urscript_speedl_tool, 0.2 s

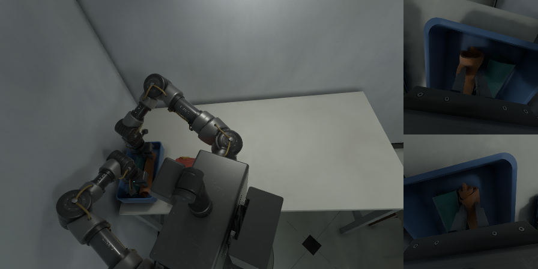R -444 1032 567, 3 100 0, 100 -3 -3, 20. L -450 1031 408, 3 100 0, -100 3 3, 23. Base. Camera 1074, -12 83 55, 99 14 0

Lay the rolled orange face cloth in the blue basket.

speedl(in_tool([0.001, 0.003, -0.007, 0.06, -0.01, 0.00]), a=5) # right
rq_move(201) # right
speedl(in_tool([-0.001, -0.005, -0.006, -0.03, 0.02, 0.00]), a=5) # left
rq_move(194) # left
set_base([0.000, 0.000, 0.00])
